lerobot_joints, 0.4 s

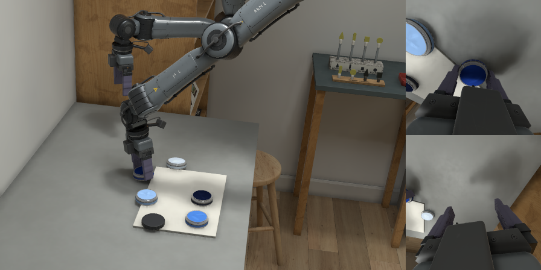R joints -3 -4 16 100 -27 -96 11, 400 -294 186, 0 0 -100, 0 -100 0, 94. L joints 37 -13 -49 16 -37 -52 83, 420 13 29, -12 7 -99, 13 -99 -9, 63. Torso joints 650. Base. Camera 942 1571 1009, -37 -81 -46, -92 38 7
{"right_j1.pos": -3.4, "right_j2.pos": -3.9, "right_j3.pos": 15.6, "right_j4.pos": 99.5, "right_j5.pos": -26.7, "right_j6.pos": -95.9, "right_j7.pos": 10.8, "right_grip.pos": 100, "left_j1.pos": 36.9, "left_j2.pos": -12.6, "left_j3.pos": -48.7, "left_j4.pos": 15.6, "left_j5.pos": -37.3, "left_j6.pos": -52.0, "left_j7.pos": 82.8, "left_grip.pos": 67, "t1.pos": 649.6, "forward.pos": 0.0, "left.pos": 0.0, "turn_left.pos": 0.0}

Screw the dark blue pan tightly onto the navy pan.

{"right_j1.pos": -3.6, "right_j2.pos": -3.9, "right_j3.pos": 15.5, "right_j4.pos": 99.5, "right_j5.pos": -26.7, "right_j6.pos": -95.8, "right_j7.pos": 10.8, "right_grip.pos": 100, "left_j1.pos": 25.6, "left_j2.pos": 0.6, "left_j3.pos": -43.5, "left_j4.pos": 49.1, "left_j5.pos": -53.1, "left_j6.pos": -65.6, "left_j7.pos": 123.7, "left_grip.pos": 55, "t1.pos": 649.9, "forward.pos": -0.2, "left.pos": 0.0, "turn_left.pos": 0.0}
